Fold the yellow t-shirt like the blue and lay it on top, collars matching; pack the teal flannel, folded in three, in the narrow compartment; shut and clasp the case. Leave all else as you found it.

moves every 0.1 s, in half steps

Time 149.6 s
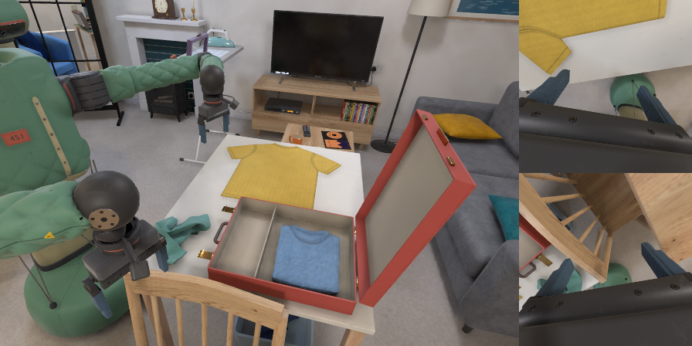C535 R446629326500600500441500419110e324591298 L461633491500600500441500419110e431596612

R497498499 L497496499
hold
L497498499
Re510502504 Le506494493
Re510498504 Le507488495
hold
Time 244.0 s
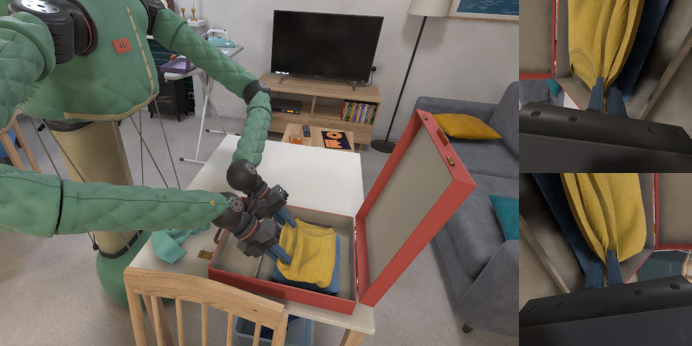C535 R523658368572568487566427481007e385561322 L529659400570568480432573511007e497605537

L501496502
L501496504
L501496504
hold
hold
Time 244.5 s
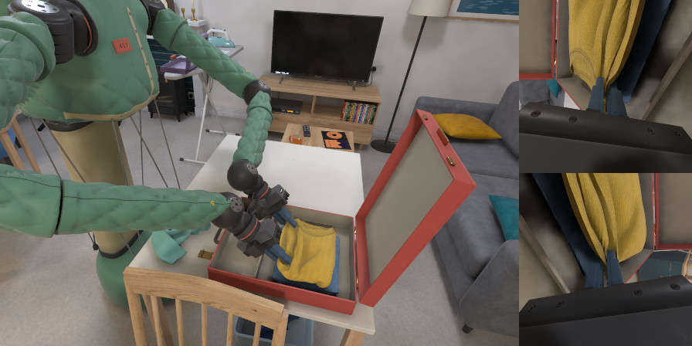C535 R523658368572568487566427481007e385561322 L530659400570568480432573511007e497605537

hold
R494492502500500500519 L497492503502500499519
R490484502 L491484504
R482474503 L481474507499500498500e504490494
R473464507 L471466509
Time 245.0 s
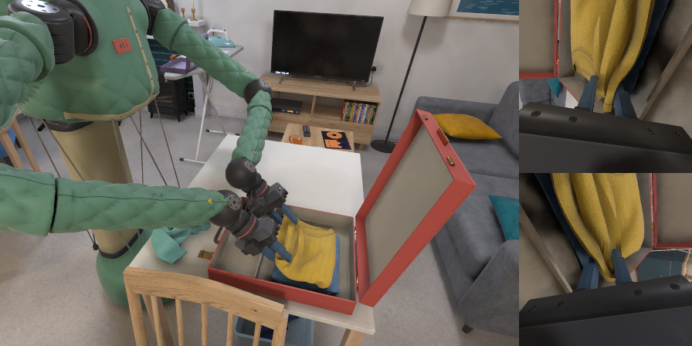C535 R521656368572568487566427481026e383560321 L528656401570568480433573512026e498604538

R466454512 L466454512
R461446509 L461446511
R459434510 L460432512
R460428508 L461428511
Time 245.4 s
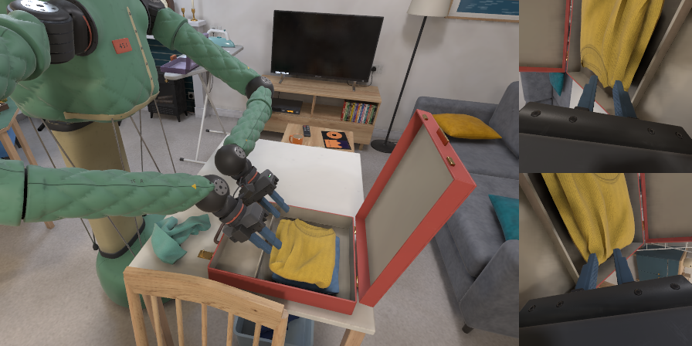C535 R513645369572568487565427481026e374555319 L521645403571568479433573512026e500601539

R474448506 L475448508
hold
L499498503
R501498502 Le501494491
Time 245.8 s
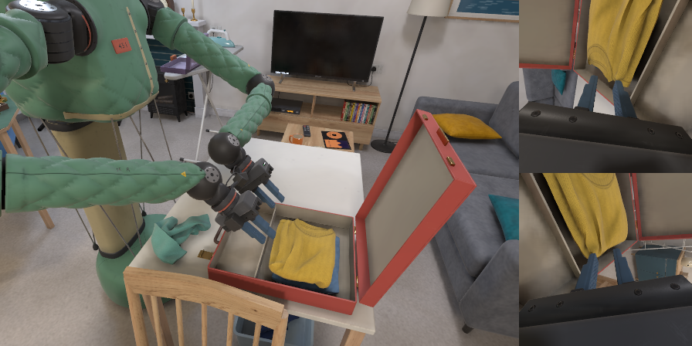C535 R510639370572568487566427481026e370553318 L518639404571568480433573512026e501600540

hold
hold
hold
hold
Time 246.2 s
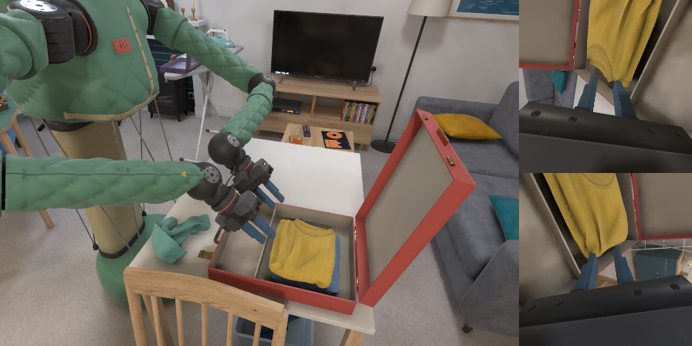C535 R510639370572568487566427481026e370553318 L517639404571568480433573512026e502598540

R481492506500500504514 L481492507502500506514
R461486511501500513500 L463488515504500511500
R448482515500500517500 L449484518506500515500
R438480518501500519500e481480497 L440484522506500519500
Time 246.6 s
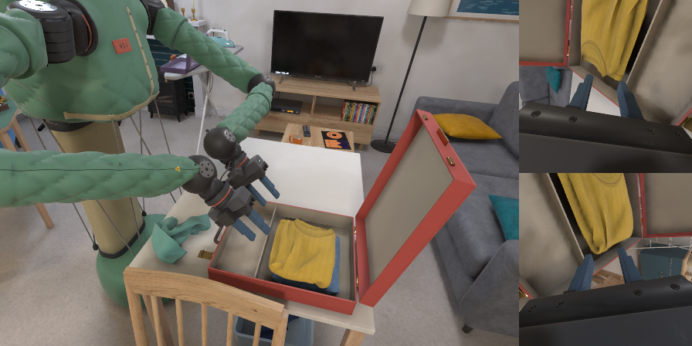C535 R504637372567573487571432481040e366551318 L511637406566573482428568514040e501599540

R431482517502500521500 L434486522506500521500
R425484517503500523500 L428488525509500522500
R419488519502498527500 L424488526510502524500
R418490520503498529500 L420492526510500526500e487518490
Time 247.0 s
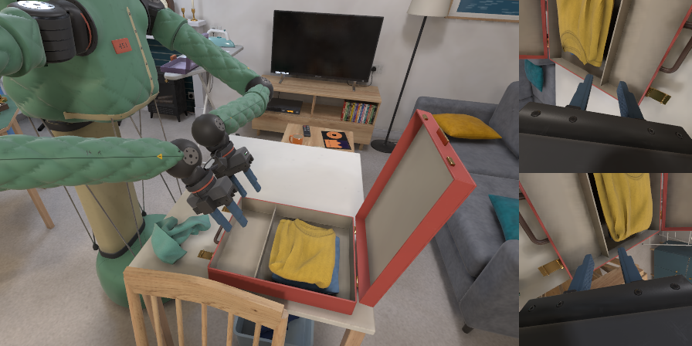C535 R488634375554583489581445480040e358547317 L496635411553584486418555518040e499603540

R414494522503500529500 L416494527509500529500
R412498522504500531500 L415496525509500529500e482524488
R414502522505500533500 L418500527508500531500e496504491
R418504522507500534500 L420504526508500531500e510478494
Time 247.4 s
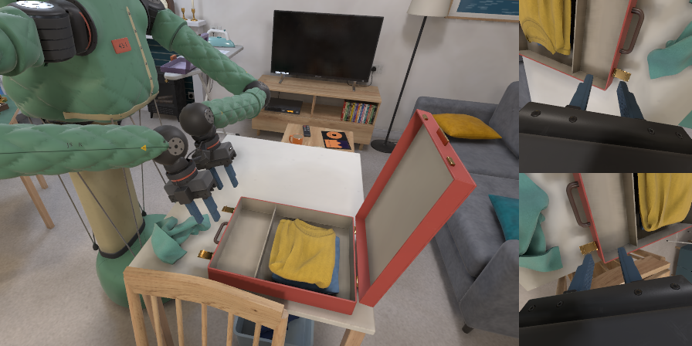C535 R470634379534593492591465479040e351545317 L478635417534594492409535521040e497606539

R422510521507500534500 L424508524508500531500e519464494
R426512519508500531500 L427510521506500530500e519460494
R431516517507500527500 L435512520507500527500e516468496
R435514515506500526500 L441510519506500526500e511476496
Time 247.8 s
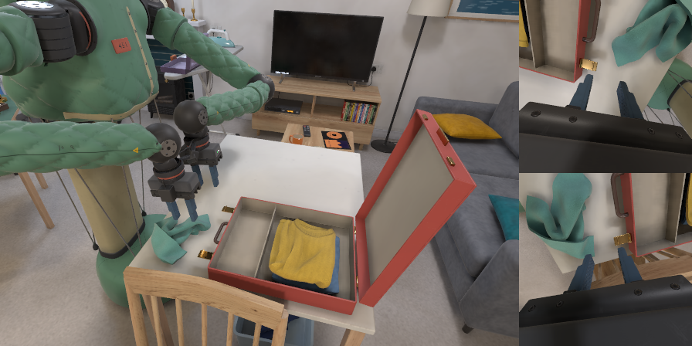C535 R455637383513599497596487477040e348544317 L464637421514599497404514523040e501599539

R445514513504500522500 L447512517505500524500e500500496
R460512512503500518500 L458508513503500518500
R475506508 L475504508503500512500
L491500504
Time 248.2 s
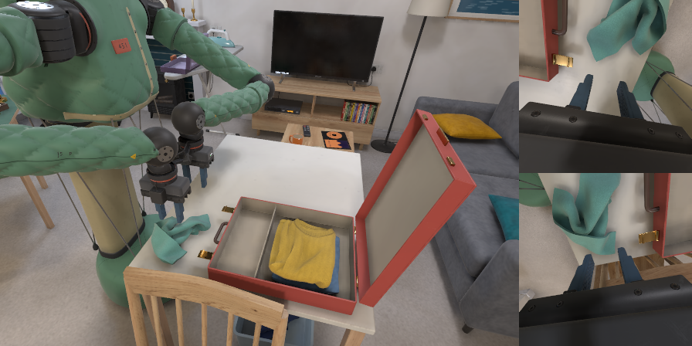C535 R446640385501600500597499477040e347545318 L455640424500600500403500523040e501600540

hold
hold
hold
R503498501501492502494 L493498503499506498494
R506498498501486502500 L486500503497512497500
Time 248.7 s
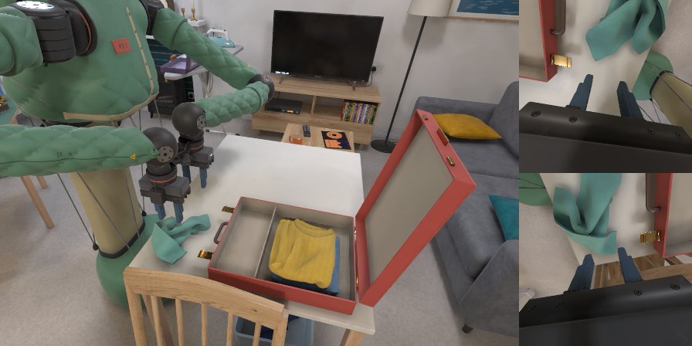C535 R446640385500600500598500479040e347545318 L454640424500600500403500524035e501600540

R509498496501480504500 L483500505497518497500
R509498494501478504500 L483502505499520496500
R509498496503474503500 L480502504499522496500
R509500494503472503500 L477504503497524497500
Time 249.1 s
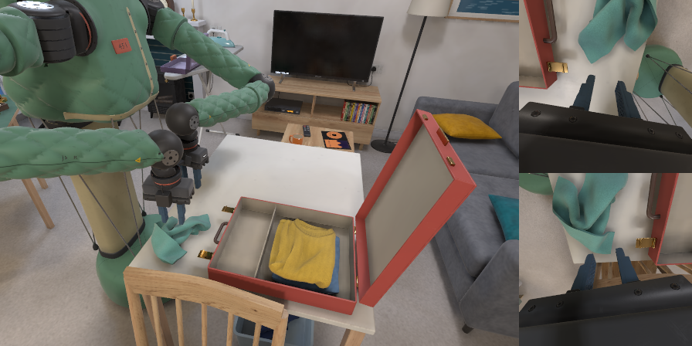C535 R448640384497600502600503496034e349545317 L451641424502600498408503538034e501599539

R510500494501472504500 L477504503497526497500
R510500494501470504500 L477504503497528497500
R509502496503468503500e526498500 L478506500496528495500
R507504497503466503500 L478506500496530495500
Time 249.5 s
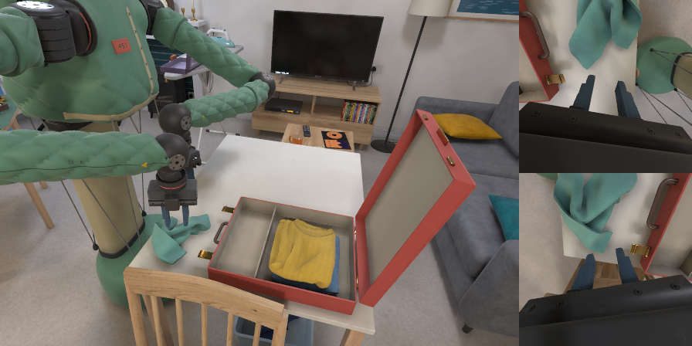C535 R450641382494600503598505518034e352545317 L446642424504600495417507556034e502597538

R509504496501464504500 L477508501496532495500
R506506498502464506500 L478510500496532495500
R504506499502462506500 L478512498496534495500
R502506499504462505500 L480510497496534495500
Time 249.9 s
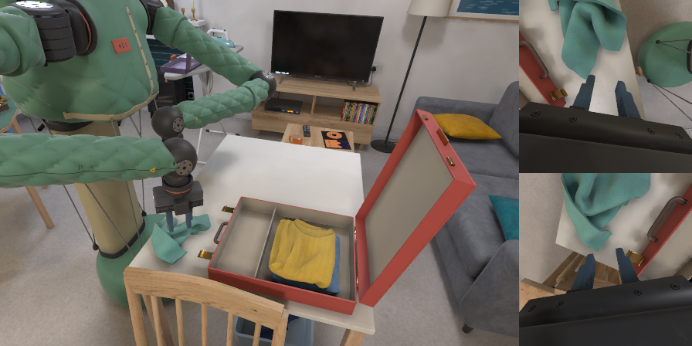C535 R452643381490599503590508544034e356546317 L442645423506599491433511574034e502595537

R500508500503462503500 L481512497499534496500
R498508501503462501500 L483512496502534495500
R497512503502462499500 L484514493502534495500
R497514503502462499500 L484514493503534497500
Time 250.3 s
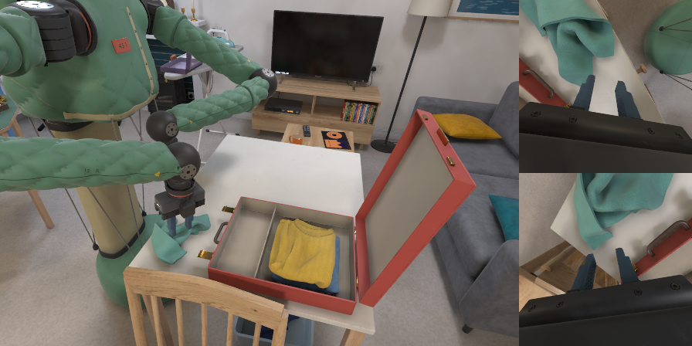C535 R452646381488599502573508568034e359546317 L438648422507599489455513588034e503592533

R497514503500464500500 L487516494503532497500
R497516503500466500500e517502500 L486516493503530497500
R495516504502468499500e515500500 L486516493503528497500
R495516504502468499500e513500499 L486516493503528497500
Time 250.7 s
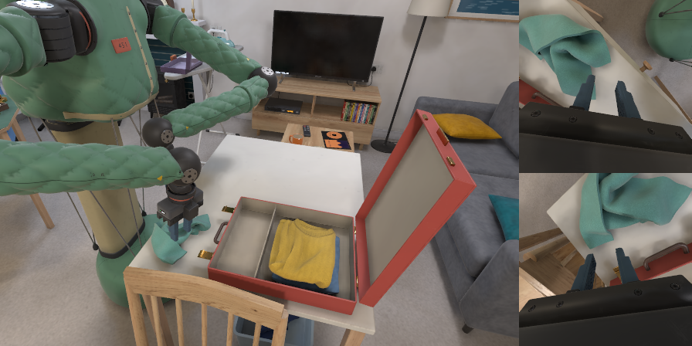C535 R452650381488599500553507584034e361547317 L436652420507599490477511597034e502589529

R495516504502470499500 L488516492503526497500
R493516505500472500500 L492514490501524497500
R493516505500476500500 L493514492501522497500
R493514505502478499500 L493512492501520497500
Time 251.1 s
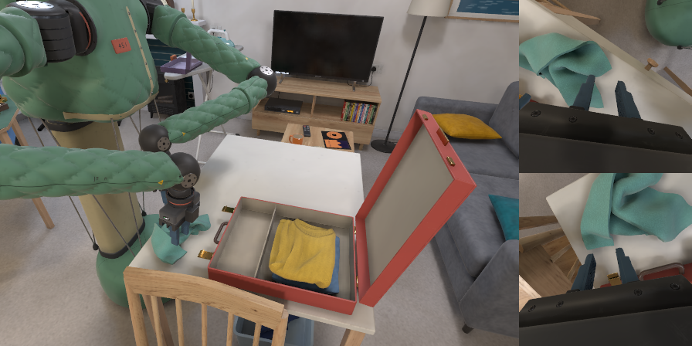C535 R451654381488599498535506594034e362548317 L434657418508599491495510599034e502588525

R493512505502478499500 L493512494501518497500
R493510505500482500500 L496510495501516497500
R495504504500490500500 L497504497
hold
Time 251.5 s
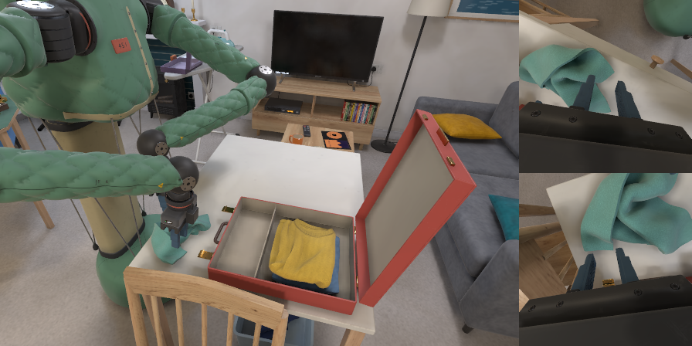C535 R450657382488599497522505597034e363549318 L433659416508599491506509599034e501587523

hold
hold
L499498503
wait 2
L496498501
hold
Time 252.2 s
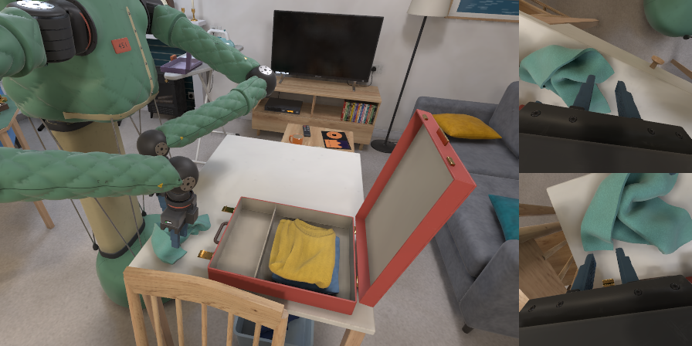C535 R450657382488599497522505597034e363549318 L433659416508599491506509599034e501587523

hold
hold
R497516503 L499512503
R494536502 L499528503
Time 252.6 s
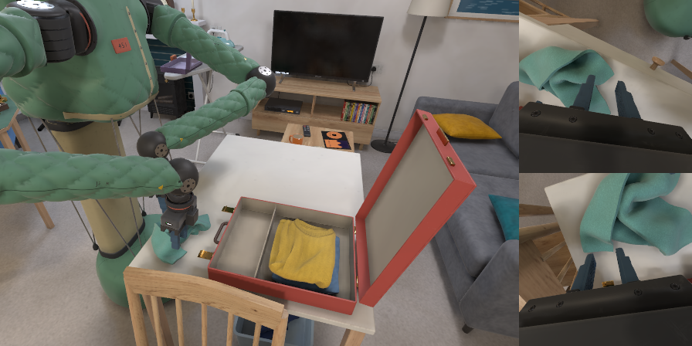C535 R449659382488599497522505597034e363549318 L433661416508599491506509599034e501588523

R494542502 L499534503
R496536501 L499528503
R496528501 L497522503
R495524504 L496520501
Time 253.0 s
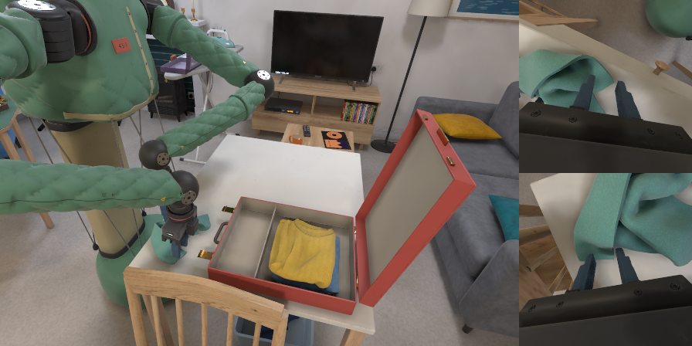C535 R449667382488599497522505597034e366552318 L433668416508599491506509599034e499591523

R497520503 L496516501
R499514503 L499510503
R499508503 L499506503
R499504503 L499504503
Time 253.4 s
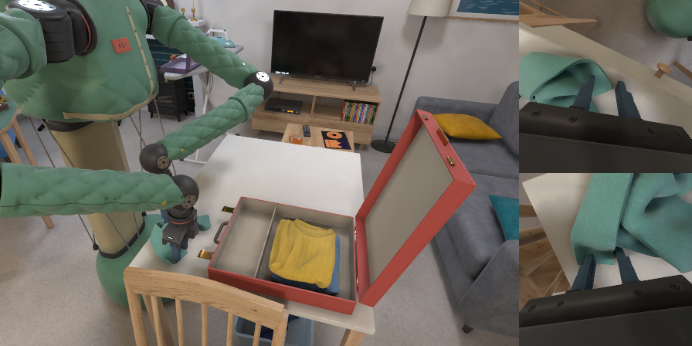C535 R449670382488599497523505597034e367553318 L433670416508599491506509599034e499593523

hold
hold
R497504497499500498494 L499502498500500500494
R495502493 L499502492
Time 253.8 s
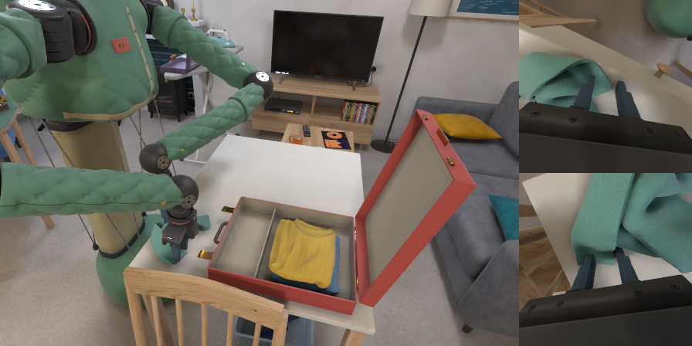C535 R448670381489599497523506597029e367553318 L433670416508599491506509599028e499593523

R496502489 L499502487
R496502489502500499494 L497500488500500500494
R496502491e507496501 L499500492
R496502495500500500494e506496500 L499500496499500498494
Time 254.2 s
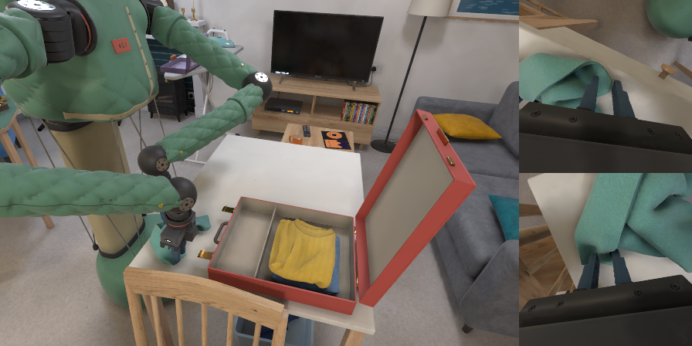C535 R448670379489599497522505597016e366552318 L432670413508599491506509599017e498593521

L499500498
R496504501500500500495 L500502500500500500494
L499502503
R496502501500500500497 L500502504500500500497
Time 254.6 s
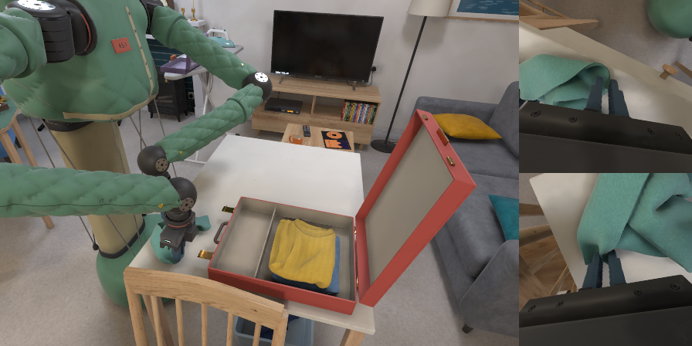C535 R448670379489599497522506597009e366552318 L432670413508599491506509599007e498593520

hold
R497504503502500499497 L500502504500500500497
hold
hold
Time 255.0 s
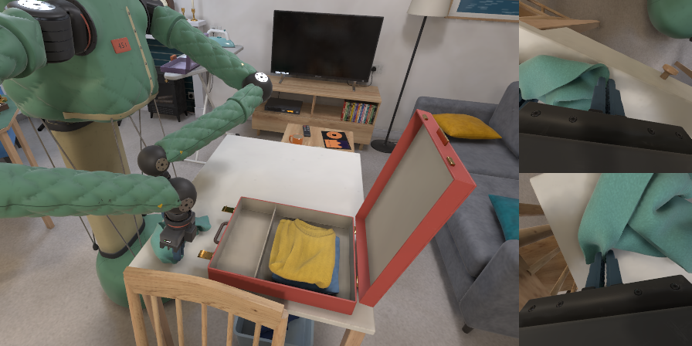C535 R448670379489599497523505597006e365552318 L432670413508599490506509599003e498593521

R497494503500502500500 L500492504500498500500
R497482503502506499497 L500482506500494500500
R497474503502508499504 L503474507500492500500
R497468503502510499500 L503466507501492502500
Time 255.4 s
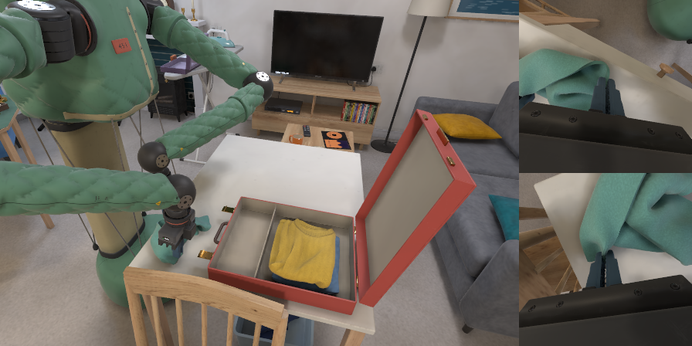C535 R448666379489599498527505596005e363551318 L433666414508599491502509600003e498592521

R498462505502510499500 L504464509499490503500
R500460504502510499500 L502462510499488503500
R499458503502512499500 L502460510499488503500
R499456503502514499500 L506456510499488503500
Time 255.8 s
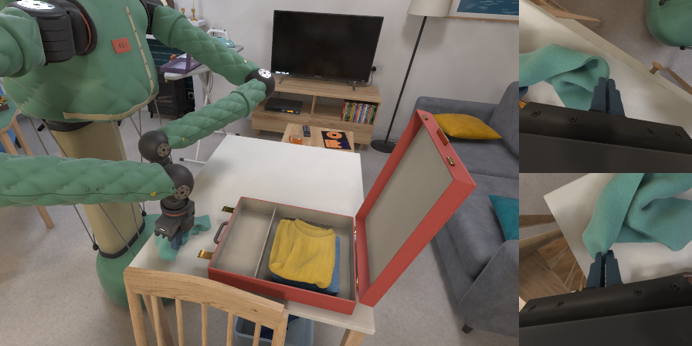C535 R448658379490599501535503594005e359549317 L434658415507599491493510599003e500590524

R500454504502516499500 L507456512499486503500
R500452504502520499500 L508452514499482503500
R497452503499526498500 L509452518501476504500e509490511
R498448505497532497500 L514448518501472504500e510490515
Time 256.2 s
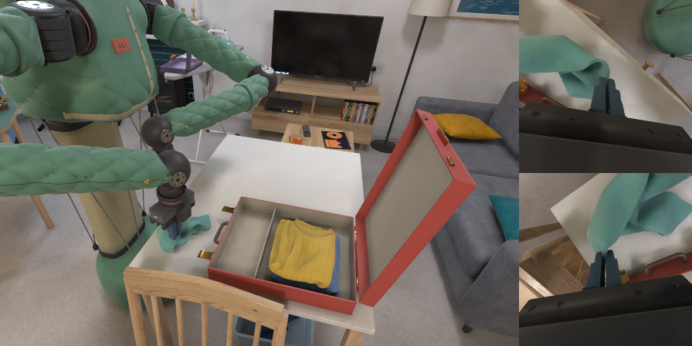C535 R448648380491600502550502587005e354547317 L436649418505599491478509597003e503588527

R496446506497534499500 L515448520500470506500e510492520
R496444506497536499500 L520446522500470506500e510496526
R499444507495536498500 L521444526500468506500e510496526
R497444508495536498500 L522444528500468506500
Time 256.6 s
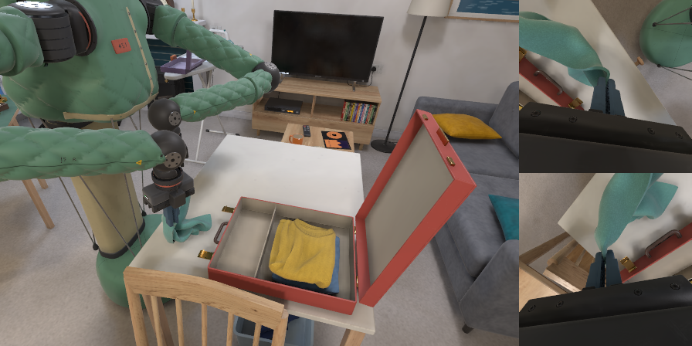C535 R448637381493600502571504571005e349544317 L441637423503600492456508590003e505586533

R497442508497538499500 L523442525500468506500
R497440508497538499500 L522440523500468506500
R496442506497536499500 L522442523500468504500
R496444506497536499500 L520444522500468504500
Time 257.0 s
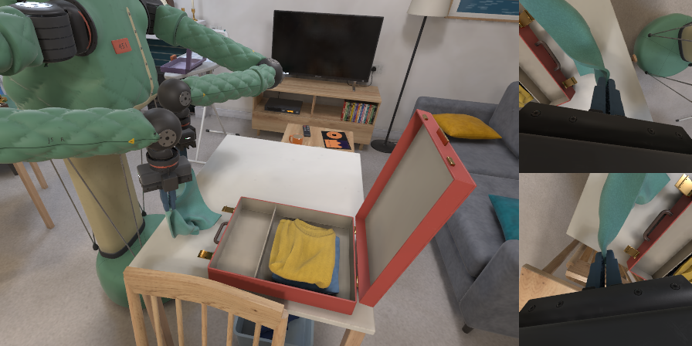C535 R447625382495600502587504549005e345543318 L446625427500600492436506577003e508584539

R499442507499536498500 L519444520501468504500
R499444509501534497500 L520446518501470504500
R497444508502534499500 L519444516501470502500
R497446508502532499500 L517446515501472502500
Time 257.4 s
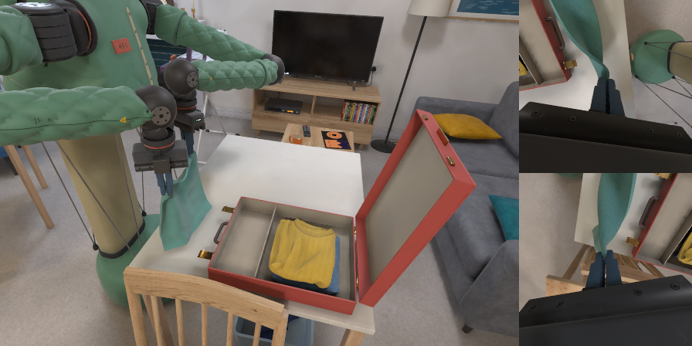C535 R447614383497600503597503525005e342541318 L450614431499600493420504560003e510581543

R499446507502532499500 L517446515501472502500
R497450508502530499500 L515450516501474502500e515458511
R497450510502528499500 L514452514499476503500e520436511
R499452509501528497500 L515452511499476503500e515448509
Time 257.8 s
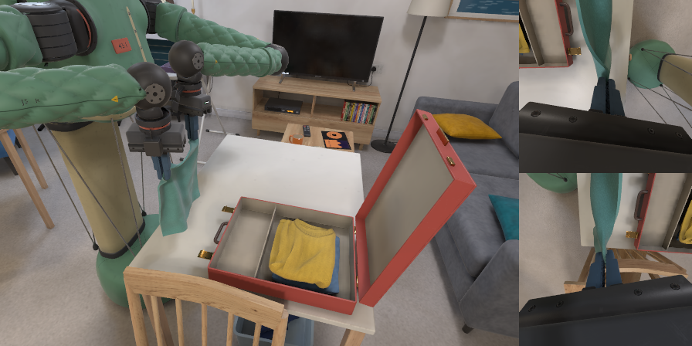C535 R447603384498600505600501504005e339540318 L454604433499600493411503545003e513572546

R499456509501526497500 L513456512501478502500e506476504
R499458507502524499500 L513458510501478502500e505482502
R497462508502522499500 L512464508501480502500e505482502
R499464507502520499500 L510466509501482502500e509464505
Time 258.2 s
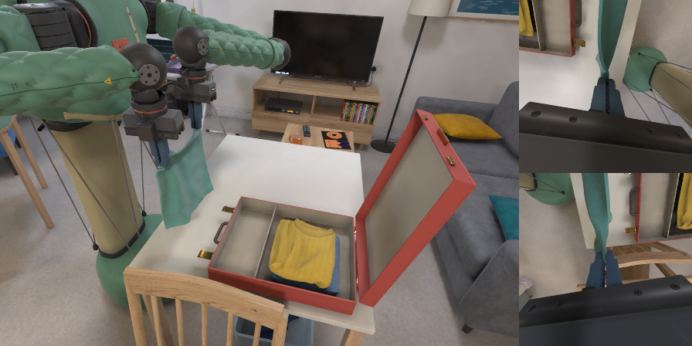C535 R447595385501600506599500486005e338539318 L457596435499600493405501530003e514567548

R499468507502518499500 L510466509501484502500e509454507
R498472505500516500500 L507470508501486502500e509456507
R498482505500510500500 L502484506e504474500
Le501492497
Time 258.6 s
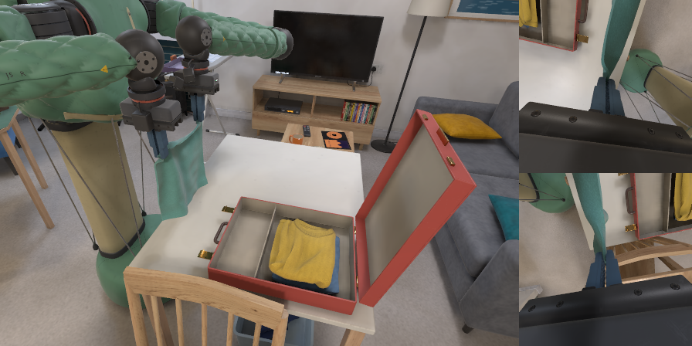C535 R447591386501600507597500477005e338539318 L459591436498600493403500523003e516558549

hold
hold
hold
R497496503 L497496503
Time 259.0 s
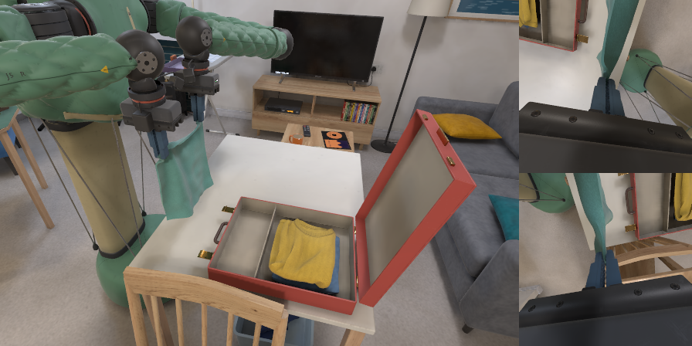C535 R447591386501600507597500477005e338539318 L459591435498600493403500523003e516558549

hold
hold
hold
hold
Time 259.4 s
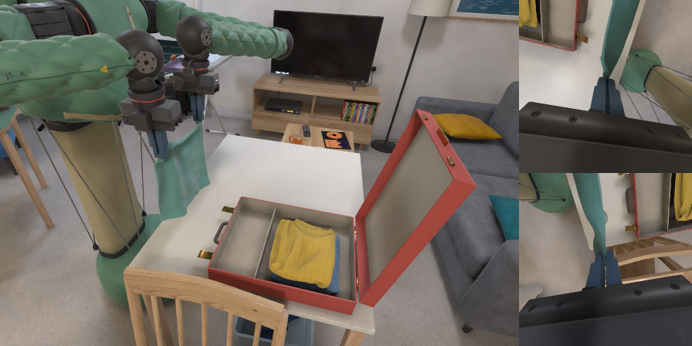C535 R447591386501600507597500477005e338539318 L459591435498600493403500523003e516558549

hold
hold
hold
hold
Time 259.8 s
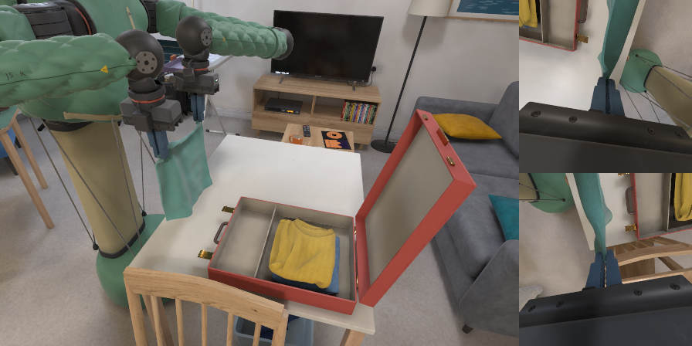C535 R447591386501600507597500477005e338539318 L459591435498600494403500523003e516558549

hold
hold
hold
hold
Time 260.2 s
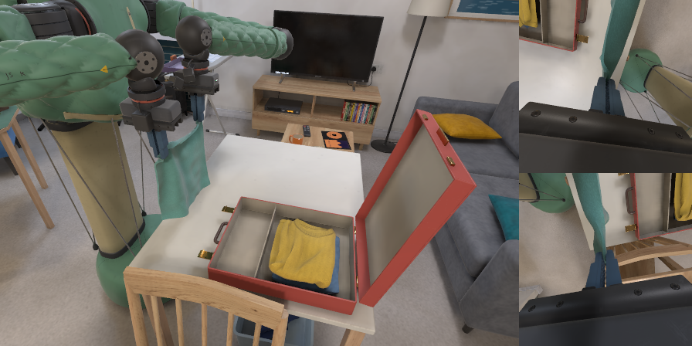C535 R447591386501600507597500477005e338539318 L459591435498600494403500523003e516558549

hold
hold
R502496516 L502498516
R506498530 L505498533
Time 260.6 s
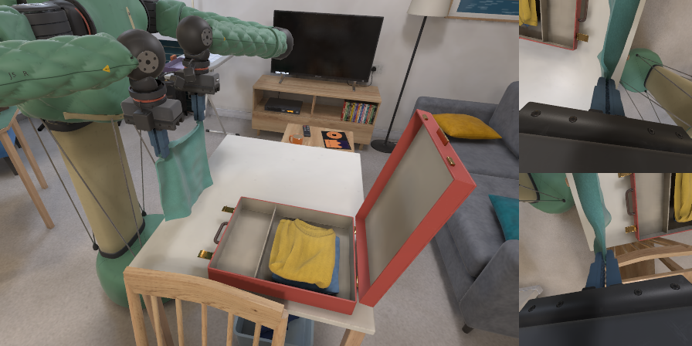C535 R447591387501600507597500478005e339539318 L459591437498600494403500523003e516558551

R508498540 L508498542
R508498546 L507500545
R506500547 L507500545
R508502546 L508500546
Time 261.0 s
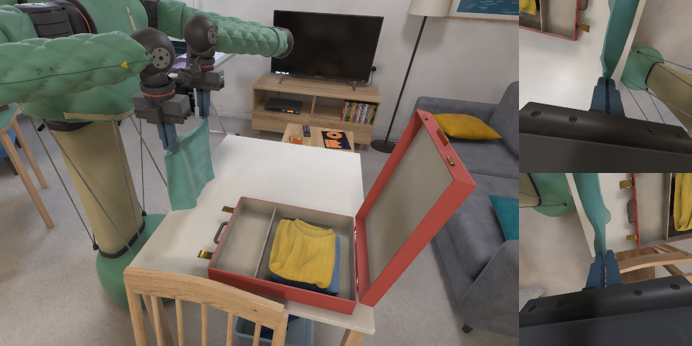C535 R449592397501600507597500477005e347538317 L461592446498600493403500523003e517559559

R509502550 L509502550
R509502555 L509504555
R510504556 L511504558
R511506560 L511506560
